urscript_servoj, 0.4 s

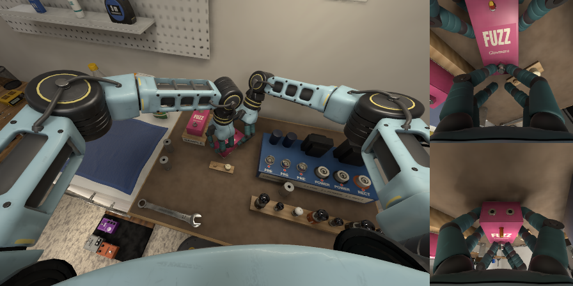R joints 81 32 -98 68 -65 78 -9, 503 -123 31, -29 35 -89, -77 -63 0, 54, tips 19 -35 131, 19 35 131, -19 35 131, -19 -35 131. L joints 94 0 -107 75 -81 79 -75, 447 -50 59, -4 7 -100, -85 -52 0, 13, tips 19 14 131, 19 -15 131, -19 -14 131, -19 13 131. Torso joints 644. Base. Camera 125 -7 550, 56 -5 -83, -9 -100 0
servoj([1.4100, 0.5535, -1.7060, 1.1917, -1.1355, 1.3572, -0.1485]) # right
rq_move(131) # right
set_thumb([0.019, -0.035, 0.131]) # right
set_index([0.019, 0.035, 0.131]) # right
set_middle([-0.019, 0.035, 0.131]) # right
set_ring([-0.019, -0.035, 0.131]) # right
servoj([1.6356, -0.0021, -1.8758, 1.3159, -1.4112, 1.3727, -1.3107]) # left
rq_move(226) # left
set_thumb([0.019, 0.014, 0.131]) # left
set_index([0.019, -0.015, 0.131]) # left
set_middle([-0.019, -0.014, 0.131]) # left
set_ring([-0.019, 0.013, 0.131]) # left
set_torso([0.644])
set_base([0.000, 0.000, 0.0000])

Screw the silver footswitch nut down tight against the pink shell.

servoj([1.4066, 0.5512, -1.7066, 1.1879, -1.1362, 1.3545, -0.1516]) # right
rq_move(166) # right
set_thumb([0.019, -0.021, 0.128]) # right
set_index([0.019, 0.012, 0.126]) # right
set_middle([-0.019, 0.012, 0.126]) # right
set_ring([-0.019, -0.013, 0.127]) # right
servoj([1.6337, -0.0032, -1.8836, 1.3192, -1.4969, 1.3436, -2.3534]) # left
rq_move(255) # left
set_thumb([0.018, 0.011, 0.130]) # left
set_index([0.019, -0.009, 0.130]) # left
set_middle([-0.019, -0.013, 0.131]) # left
set_torso([0.645])
set_base([0.000, 0.000, 0.0001])
